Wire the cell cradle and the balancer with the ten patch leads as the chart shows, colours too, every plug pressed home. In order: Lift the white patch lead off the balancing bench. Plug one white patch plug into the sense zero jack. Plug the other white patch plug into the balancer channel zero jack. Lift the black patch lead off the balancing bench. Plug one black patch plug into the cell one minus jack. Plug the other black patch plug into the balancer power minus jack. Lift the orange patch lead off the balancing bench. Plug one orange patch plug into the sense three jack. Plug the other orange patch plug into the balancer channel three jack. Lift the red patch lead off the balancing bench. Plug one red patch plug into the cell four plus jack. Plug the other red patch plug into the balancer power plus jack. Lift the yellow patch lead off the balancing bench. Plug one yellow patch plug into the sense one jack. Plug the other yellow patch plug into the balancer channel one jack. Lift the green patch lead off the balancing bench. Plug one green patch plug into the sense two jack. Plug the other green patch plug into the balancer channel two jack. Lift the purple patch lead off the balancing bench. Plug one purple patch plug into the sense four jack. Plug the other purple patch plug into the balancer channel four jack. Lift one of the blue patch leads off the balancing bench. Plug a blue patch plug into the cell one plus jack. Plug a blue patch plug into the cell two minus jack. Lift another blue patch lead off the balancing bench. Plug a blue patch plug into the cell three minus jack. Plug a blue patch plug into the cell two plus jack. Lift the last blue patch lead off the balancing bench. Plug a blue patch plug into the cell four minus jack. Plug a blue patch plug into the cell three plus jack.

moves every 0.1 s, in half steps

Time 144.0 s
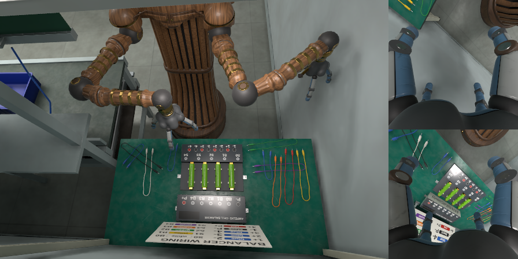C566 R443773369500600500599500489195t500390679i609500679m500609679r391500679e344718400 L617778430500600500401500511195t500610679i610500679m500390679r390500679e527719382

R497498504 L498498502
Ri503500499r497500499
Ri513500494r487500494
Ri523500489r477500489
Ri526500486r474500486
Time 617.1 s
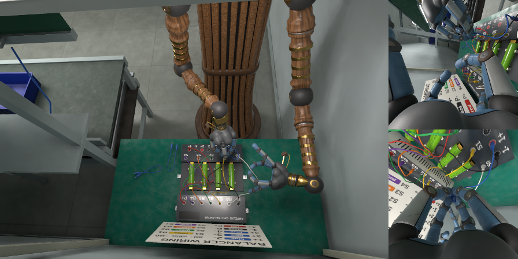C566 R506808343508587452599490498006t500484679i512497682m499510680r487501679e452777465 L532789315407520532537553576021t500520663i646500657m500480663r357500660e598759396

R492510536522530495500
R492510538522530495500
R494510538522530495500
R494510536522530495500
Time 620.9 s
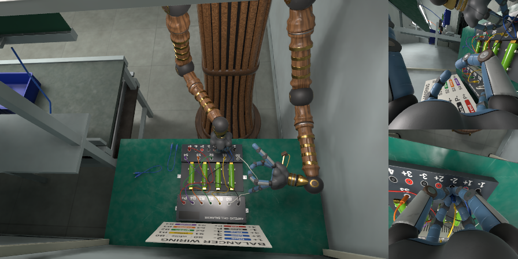C566 R502846363502599489579492439006t500484679i512497682m499510680r487501679e455777465 L532789315407520532537553576021t500520663i646500657m500480663r357500660e598759396

Rt500517490i469503479m501473482r525499484
Rt500518489i467503478m501472481r527499483
R498502502
R498504502t500520487i464503474m501468477r530499479
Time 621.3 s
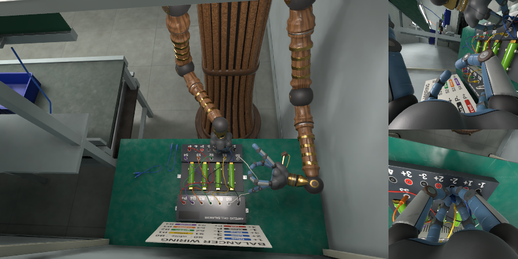C566 R502847363502599489579492439006t500484679i512497682m499510680r487501679e455777465 L532789315407520532537553576021t500520663i646500657m500480663r357500660e598758396

R500508502t500523485i461503471m501465474r533499476
R498512502i460503471
R498518500i460503470r533498476
R498520500m501464473
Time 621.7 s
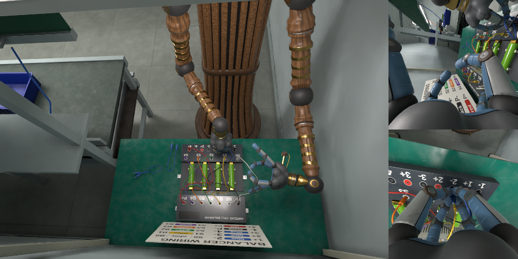C566 R502848363502599489579492439005t500485679i511497682m499509680r487502679e455777465 L532789315407520532537553576021t500520663i646500657m500480663r357500660e598758396

hold
R496518500
hold
hold
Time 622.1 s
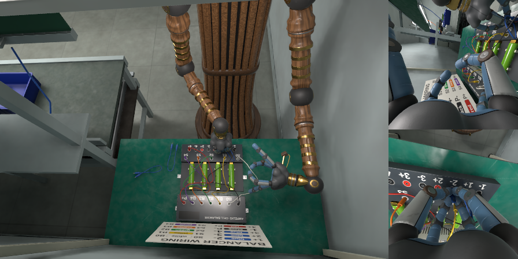C566 R502849363502599489579492439005t500485679i511497682m499509680r487502679e455777465 L532789315407520532537553576021t500520663i646500657m500480663r357500660e598758396

Ri461503471m501465474 L496508506498498492500
R498510500t500515490i473503480m501476482r522498484 L494520510493496482500e507512522
R498506500t500500497i496504492m501499495r502498495 L495532514491494476500
R498502500t500490500i517504500m501517501r488498500 L499538514489492470500
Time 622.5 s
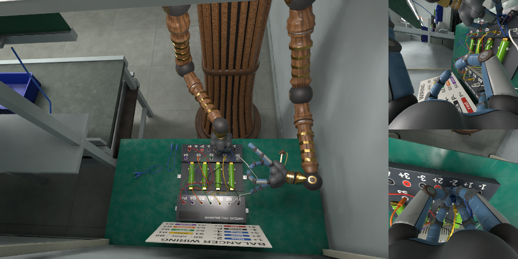C566 R502849363502599490579492439007t500484678i512496680m500510678r487502678e455777465 L532794317409531528541552575021t500520663i646500657m500480663r357500660e599761401

R498494500t500488501i517504499m500518500r485498501 L503538516486492467500
R498486502t500496502i508504500m500511502r492498503 L507536516486492467500
R500478504t500497501i505501499m500508501r494499502 L513534515486492467500
R500468504t500498500i503500499r496500500 L517530513486492467500
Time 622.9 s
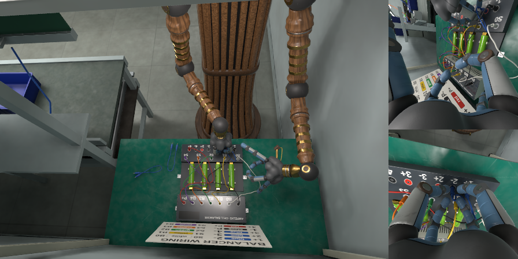C566 R502846363502599489579491439030t500476679i525501679m500525679r475500679e455777465 L534804319419556518549548573021t500520663i646500657m500480663r357500660e598767411

R498458502t500495500i505499500m500505500r495500500 L523526511486492467500
R498446500 L529524511486492465500
R500430496 L531520511488492464500
R500416490r499500500 L534514508488492466500
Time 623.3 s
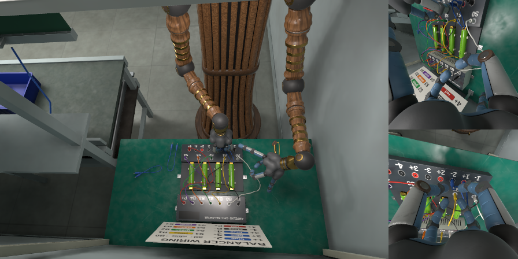C566 R502834363503599489579491439039t500471679i530500679m500529679r471500679e455777464 L541810321436576506556542571021t500520663i646500657m500480663r357500660e596770420

R499410478 L538510508486492467500
R498408466 L542506510486492465500
R498410462 L546500510488492464500
R498416462 L548494510488492464500
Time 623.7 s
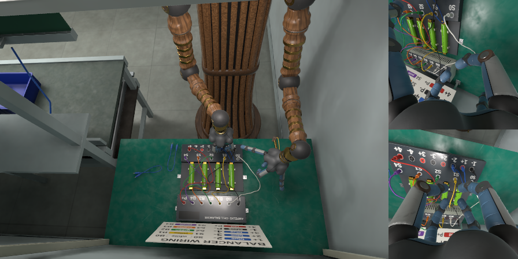C566 R502814356503599489579491439040t500471679i530500679m500530679r471500679e463777456 L552812322457590494561534571021t500520663i646500657m500480663r357500660e592773427

R497430468 L550488510486492465500
R495448476500500500500 L551484512486492465500
R479472479 L553478514488492466500
R459492476498500502500 L551474514488492466500
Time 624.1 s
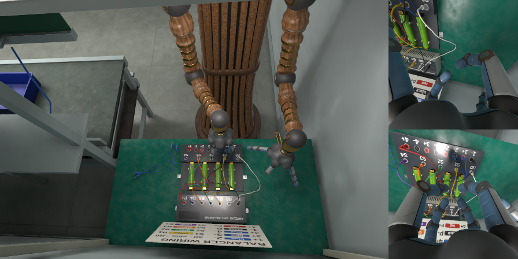C566 R500802350503599489579491439040t500471679i530500679m500530679r471500679e468776448 L565809323482597482564525572021t500520663i646500657m500480663r357500660e588775434

R436502467496500502500 L541476512491494472500
R420504458494500500500 L530480509493496478500
R412502452494500500500 L516488505
R410502450494500502500e509496476 L502496504500498496500
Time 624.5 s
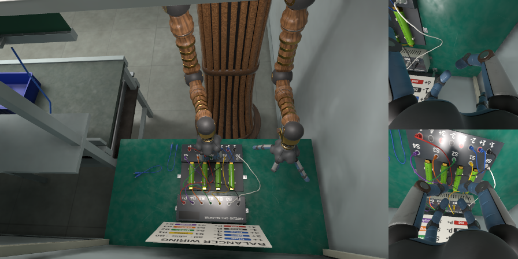C566 R483803340502599486579490440040t500471679i530500679m500530679r471500679e468776445 L573804324498597475565520573021t500520663i646500657m500480663r357500660e586776438

R412502450494502502500 L500500502
R414502452494502502500
R412500452492500504500
R412500452
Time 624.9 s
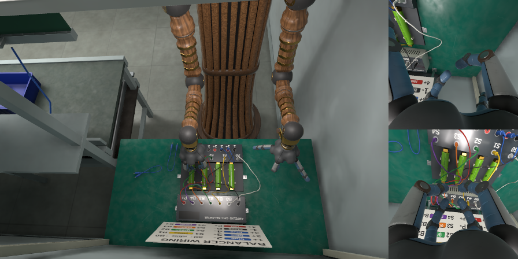C566 R463804329501598482579488440040t500471679i530500679m500530679r470500679e469774437 L573805324499597476565520574021t500520663i646500657m500480663r357500660e586776438

R410500452494502502500
R410500452492502502500
R414500452492500502500
R418500456494500502500
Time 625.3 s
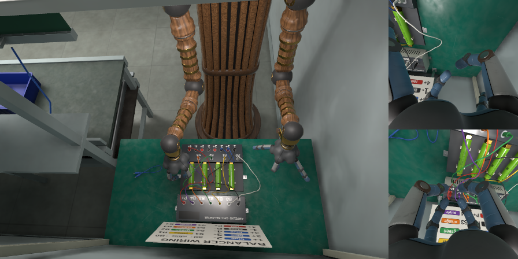C566 R443804317501598479579487440040t500471679i530500679m500530679r470500679e469771427 L573805324499597476565519574021t500520663i646500657m500480663r357500660e586776438

R432498463494502504500
R451498474
R475498487496500502500
hold
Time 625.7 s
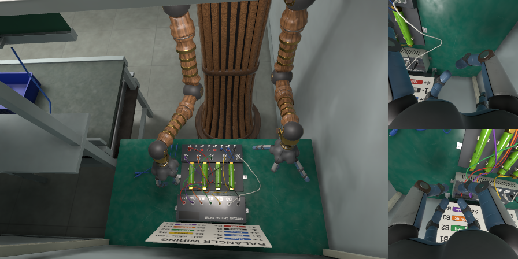C566 R432804311499597477579486440040t500471679i530500679m500530679r470500679e468769420 L573805324499597476565519574021t500520663i646500657m500480663r357500660e586776438

hold
hold
hold
hold
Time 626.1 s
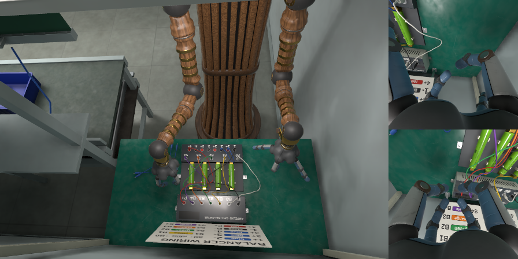C566 R432804311499597476579486440040t500471679i530500679m500530679r470500679e468769421 L573805324499597476565519574021t500520663i646500657m500480663r357500660e586776438

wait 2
R502496502
hold
R500498502
hold
Rt500496501i506500502m500504501r494500502
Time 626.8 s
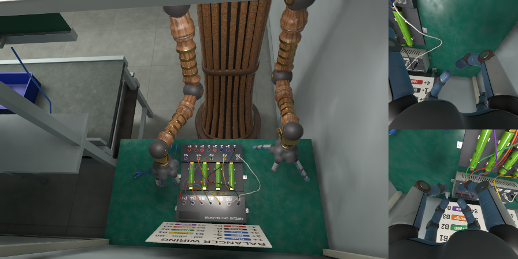C566 R432804311499597476579486440040t500471679i530500679m500530679r470500679e468769420 L573805324499597476565519574021t500520663i646500657m500480663r357500660e586776438

Rt500477506i533500508m500523506r467500508
Rt500449507i578500501m500551507r422500501
Rt500440502i599500482m500568500r401500482
Rt500447494i574500478m500558493r426500478
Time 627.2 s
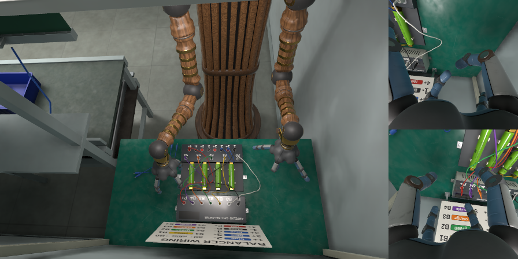C566 R432804311499597476579486440133t500423687i599500684m500575687r401500684e468769420 L573805324499597476565519574021t500520663i646500657m500480663r357500660e586776438

Rt500469493i538500481
Rt500483495i515500490m500515495r484500489
Ri511500491r488500490
Ri509500492
